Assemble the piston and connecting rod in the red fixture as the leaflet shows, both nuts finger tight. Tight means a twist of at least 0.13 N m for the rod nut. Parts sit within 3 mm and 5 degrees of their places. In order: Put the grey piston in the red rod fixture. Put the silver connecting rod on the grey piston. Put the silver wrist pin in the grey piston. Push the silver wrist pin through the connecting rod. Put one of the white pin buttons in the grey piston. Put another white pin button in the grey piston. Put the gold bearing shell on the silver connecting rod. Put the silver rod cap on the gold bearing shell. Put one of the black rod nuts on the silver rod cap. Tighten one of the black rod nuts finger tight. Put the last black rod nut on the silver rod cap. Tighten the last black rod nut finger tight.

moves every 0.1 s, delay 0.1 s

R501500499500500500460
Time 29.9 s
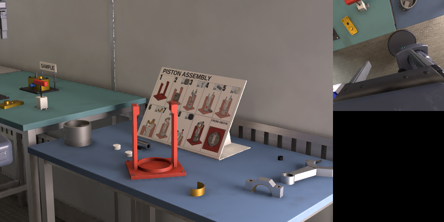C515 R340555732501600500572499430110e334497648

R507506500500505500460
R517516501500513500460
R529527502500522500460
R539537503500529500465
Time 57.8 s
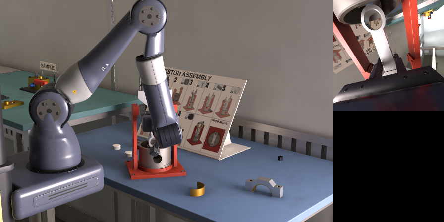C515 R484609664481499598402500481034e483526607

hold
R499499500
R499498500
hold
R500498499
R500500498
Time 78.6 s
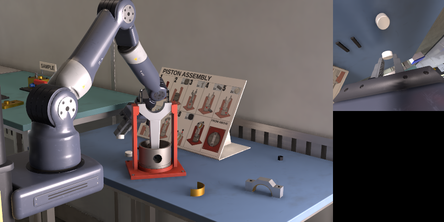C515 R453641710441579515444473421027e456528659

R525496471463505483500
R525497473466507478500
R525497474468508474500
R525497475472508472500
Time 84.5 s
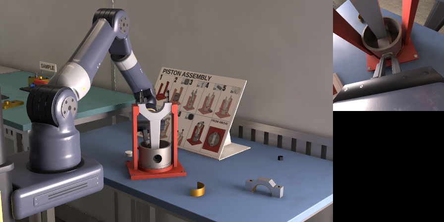C515 R483644676513570430402499482018e451537671

R500499498
hold
hold
R497493511
R495487523501499501526
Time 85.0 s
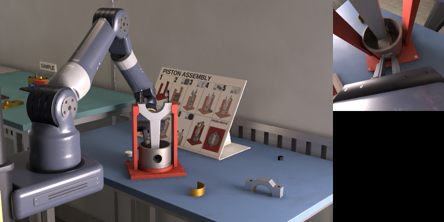C515 R483644676512570430402499482018e451537671

R492484525501494510500
R491485520500488521500
R491492512501483529500
R492499505502480533500
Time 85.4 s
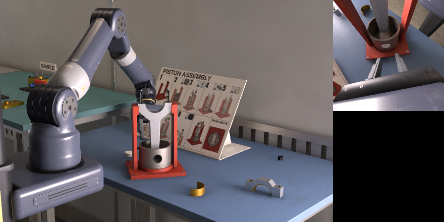C515 R480638687506573432407479470043e449537672

R492502502503479534500
R492502502505478534500
R492502502507477534500
R492502503508477533500
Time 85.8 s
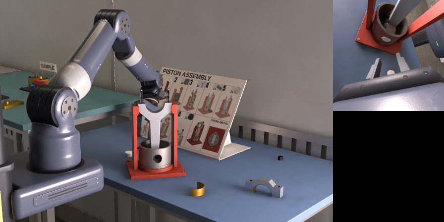C515 R477639688489576436443442442044e452538671

R491502504509478532500
R491502503510477532500
R490502503512477532500
R488503505513477531500
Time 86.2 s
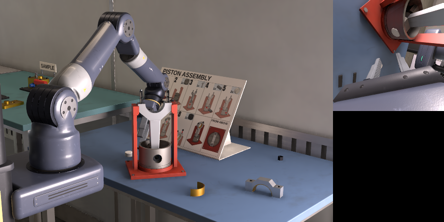C515 R473640690473576440497438422044e455540671

R487505505515477530500
R486506505516477529500
R485507506517478528500
R484508506517479527500
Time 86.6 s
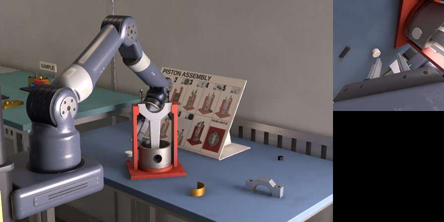C515 R467642693459574446548467419044e457543671

R487507505514483521500
R491505504510488514500
R494502501506494508500
hold
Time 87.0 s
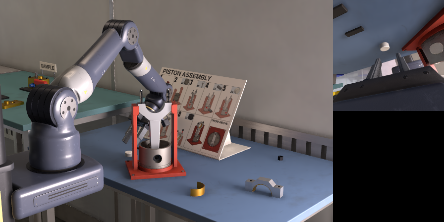C515 R462645696451571449571499429044e458546673

R500499499
hold
R500501499
R498507497
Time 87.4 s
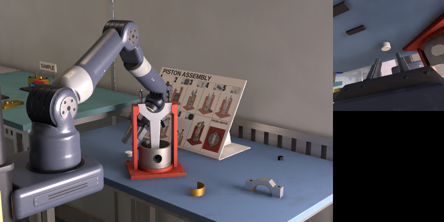C515 R462645696450571450571500429044e458547673

R496514497
R497517498
R499515498
R500509498
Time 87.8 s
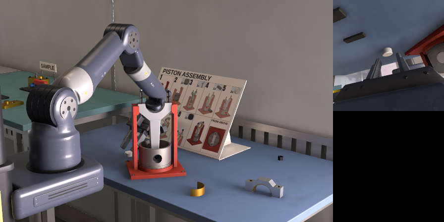C515 R461652695450570450571500429044e459550674

hold
hold
R500499499500500500460
R500499499500500500460
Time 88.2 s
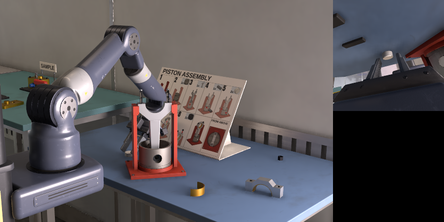C515 R461653695450571450571500429044e459551675

R500499499500500500460
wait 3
R499499499
hold
hold
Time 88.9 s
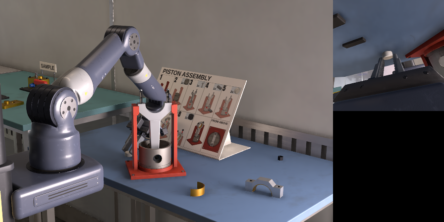C515 R461653695450570450571500429027e459551675

hold
R500486498
R499473497500499500500
R497461491499497499500
R494456484497496498500
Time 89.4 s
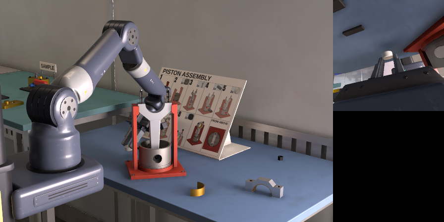C515 R460646694451571449571499430027e458547673

R492451476495495497500
R490449470494493497500
R489449467495492497500
R490450465497491498500
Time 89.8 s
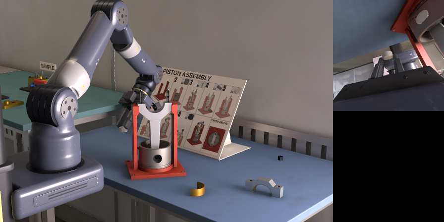C515 R456624684459569441577492437027e450530665

R491451463499490498500
R493453461500489498500
R496456458504487499500
R499462456509485501500
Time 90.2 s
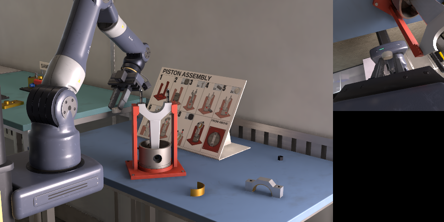C515 R453604668471570435586489449027e440513650

R505471453515481502500
R511482453521477503500
R517497458527476504500
R522510467530477505500
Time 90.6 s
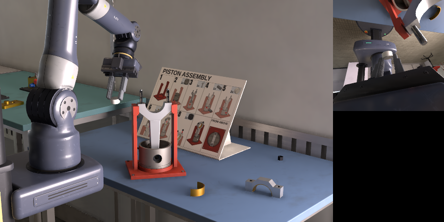C515 R455594648485585450597502476027e427499622

R527521476532479504500
R530530483534482503500
R532535489534486502500
R532536493532490500500
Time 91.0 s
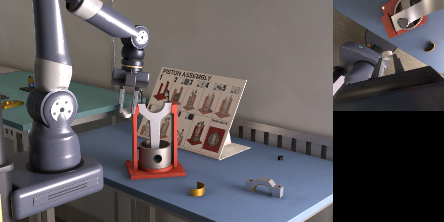C515 R466604638488599492599513509027e417496604

R534539497533494500500
R536541499533497500500
R537543501532500501500
R537543503531503501500
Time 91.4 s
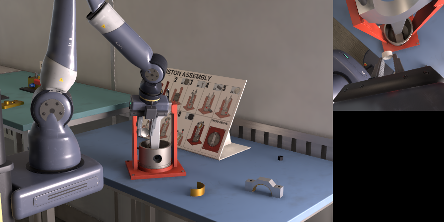C515 R479621637486591539597506522027e435498607

R532537503526504500500
R525528502520504500500
R515516501512503500500
R506507500
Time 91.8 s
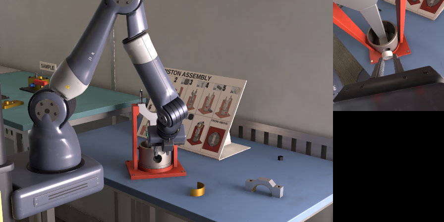C515 R491635638487572568598500518027e468513601

R501501500501500500500
hold
hold
R496506504
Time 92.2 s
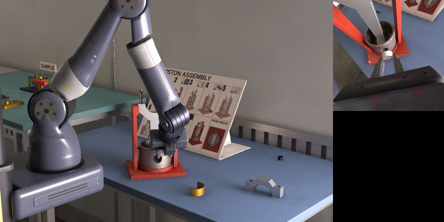C515 R492636638488571570598500518027e471515600

R492514509500499500500
R490518512499499500500
R490518512499499500500
R493513509
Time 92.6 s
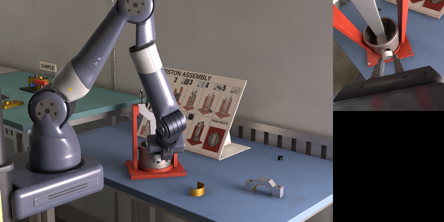C515 R489642642487571569598500519027e475518602

R496505506
R498500504
hold
hold
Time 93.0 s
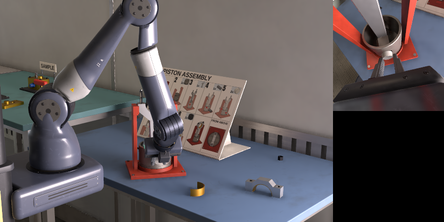C515 R488644645486571569598500519027e478520605

R500500501
hold
hold
R499499501
hold
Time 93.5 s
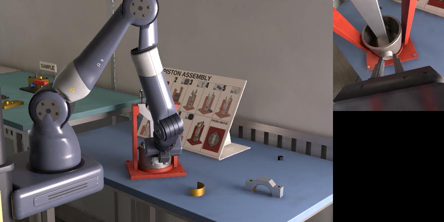C515 R488644645486571569598500519027e478521605

R499500502
R499500503
R499499504
R499499504
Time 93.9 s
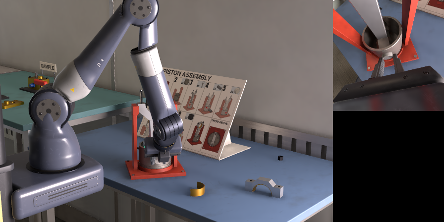C515 R488644646486571569598500519027e478521606

hold
R499500501
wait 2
R499500500500499501511
hold
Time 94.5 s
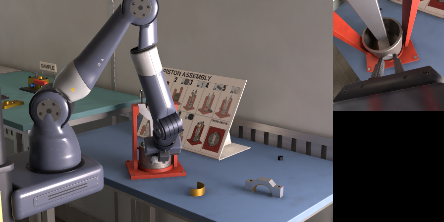C515 R488644647487571569598500519027e477520606

R499500501500500500500
hold
R500499498
R501500492501500500500
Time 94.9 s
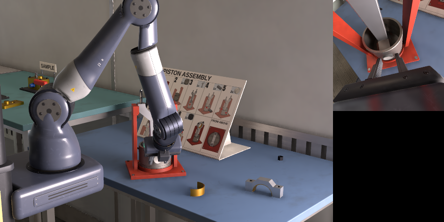C515 R487644647486571569598500519038e478520607

R502500488
R501500491
hold
R500500500
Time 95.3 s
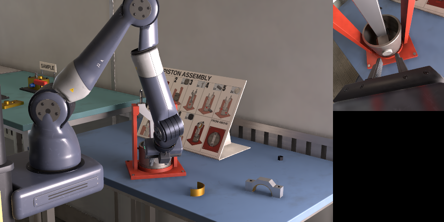C515 R488644644486570570598500519038e478521604

R500500500500500500480
hold
hold
hold
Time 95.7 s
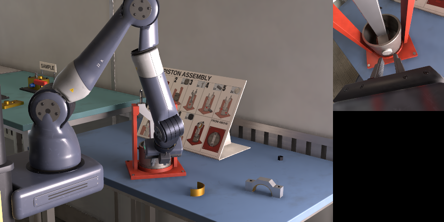C515 R488645644486570570598500519025e478521603

hold
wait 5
R499500503
R499500506
R498500506
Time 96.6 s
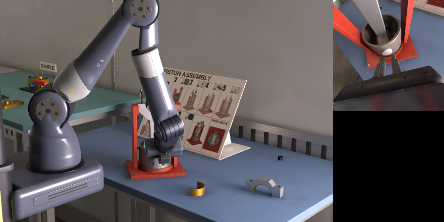C515 R488645644486570570598500519018e478521604

R498499505
R499499504
R499500503
hold
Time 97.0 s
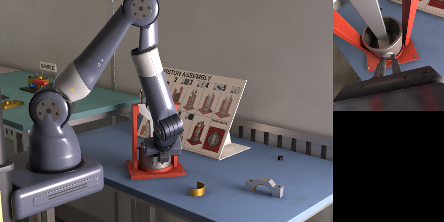C515 R488644646486571570598500519018e478521606

hold
hold
R502494488
R505488477499501501540
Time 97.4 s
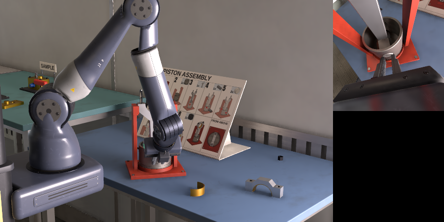C515 R487644646486570570598500520018e478521606

R508484472495506507540
R510484473490511514540
R510492479486517519540
R510500486482522522540
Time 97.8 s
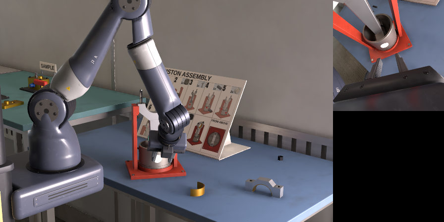C515 R491638635484575564599515507044e472516600

R510504489480525522500
R510504489480527520500
R511504488479529517500
R511504489479530515500
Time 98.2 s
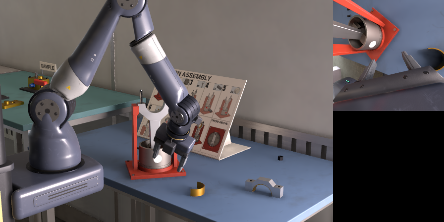C515 R495640629480585548583541463080e470514602

R512504488479531512500
R512504488480531509500
R514504488481533507500
R513504488482534505500
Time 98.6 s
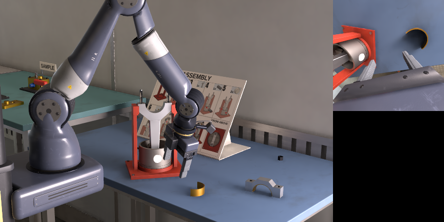C515 R501642624482594529548534419080e469514606

R514504487482535502500
R515504488483535499500
R516504488486535496500
R515504488488534495500
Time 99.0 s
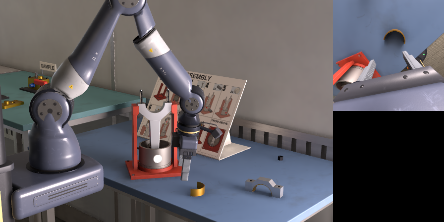C515 R507644619491599511500511401080e469514608

R512504490491528495500
R509503493494519496500
R505501496497510497500
hold
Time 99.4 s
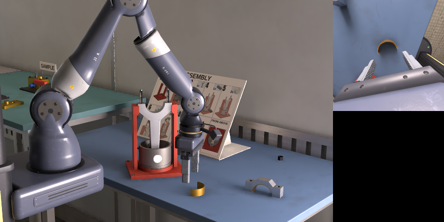C515 R513645615499600501464500407080e470514610

hold
R500507500
R501515499500500501500
R501518499
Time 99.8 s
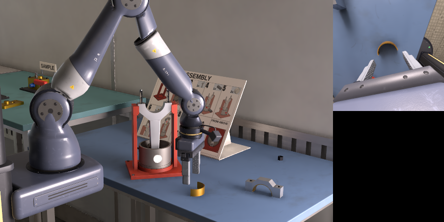C515 R513647615500600500464500407080e471515610

R500515500
R499509500
hold
hold
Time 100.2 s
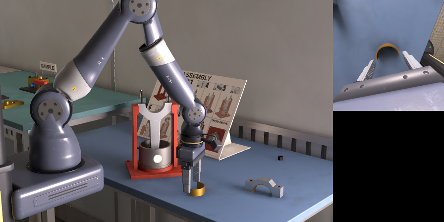C515 R513653615499600500464500407080e476519611

R500500500500500500460
R500500500500500500460
R499499500500500500460
R499499499500500500460
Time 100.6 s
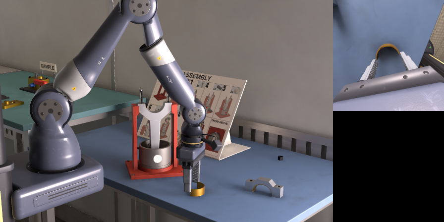C515 R513653615499600500464500407064e476519611

R500500499500500500490
R500500500500500500490
R499499500500500500490
hold
hold
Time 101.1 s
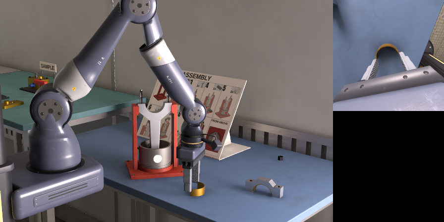C515 R513653615499600500464500407062e476519611

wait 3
R500486500
R498473501501501502500
R491465506504508509500
R485463512509515517500
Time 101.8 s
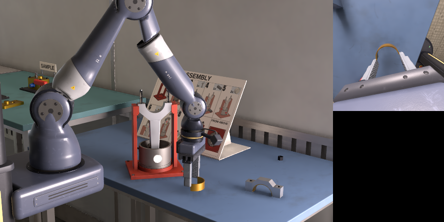C515 R513647615498600501463500407062e472516610

R480464518513519523500
R477466521517521527500
R477465522520522527500
R478464523523522526500
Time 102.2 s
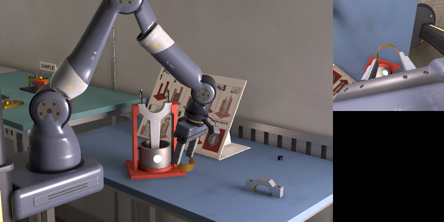C515 R505632622471593522440500420062e468513606

R480463523526521525500
R481463523528521523500
R482461522529521520500
R483460522531520518500
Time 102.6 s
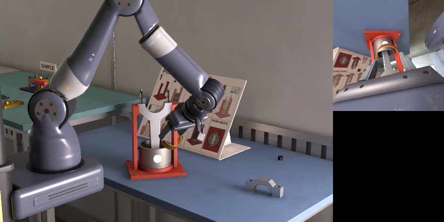C515 R496616632456563564417500444062e469514599

R485461520532519515500
R486462519531519512500
R489470514525516508500
R493479509518511505500
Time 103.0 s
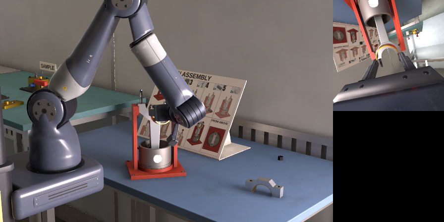C515 R490599641471518594405500470062e469514594

R497489504510506503500
R498496501504502501500
hold
hold
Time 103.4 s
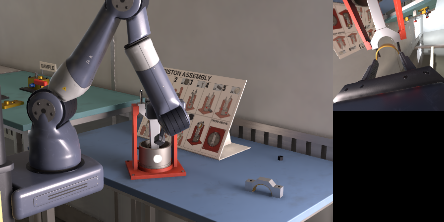C515 R488594643481500598402500481062e470515592

R497500514502500500500
R494499528504501500500
R493500533504501500500
R494501531
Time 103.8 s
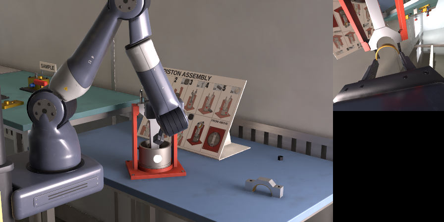C515 R487593649481497598402501481062e471516596

R495502523
R496504514
R498506506
R499507502
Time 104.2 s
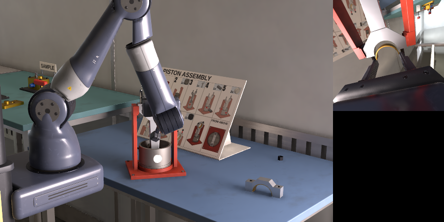C515 R485595660482495598402501482062e473517603

hold
R500501499
hold
hold
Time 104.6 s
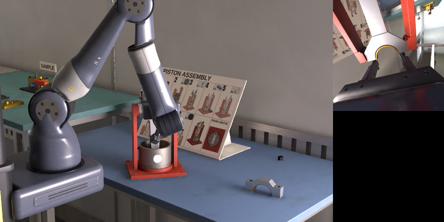C515 R485597660482495598402501482062e475518603

R499500500500500500510
R499500500500500500508
hold
hold
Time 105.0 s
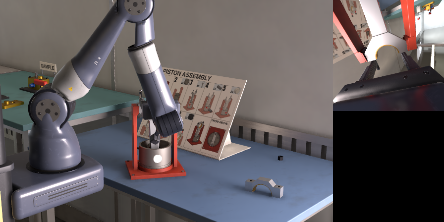C515 R485597660482495598402501482070e475518603

hold
hold
R503498486
R507495472500500500474
R512490460498498499500
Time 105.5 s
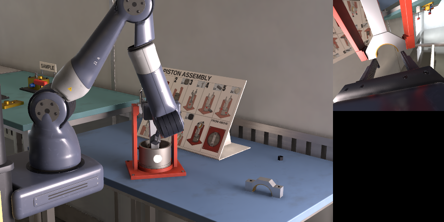C515 R486596656482495598402501482066e475518602

R518491457495495498500
R530507465486489494500
R541525476478483490500
R548534481474481488500
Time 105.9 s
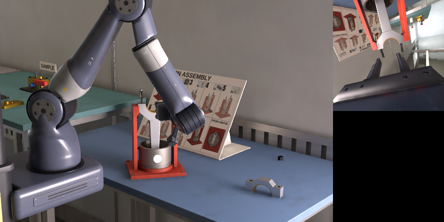C515 R496597640470511595405503470044e472517593

R550536482473482486500
R551536481472484483500
R553537480472485481500
R555536479472485480500
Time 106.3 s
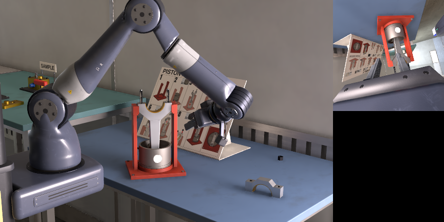C515 R518612631455554571417504445044e481524596

R556536478473486478500
R557535478474487476500
R557534478475487475500
R558532479476488474500
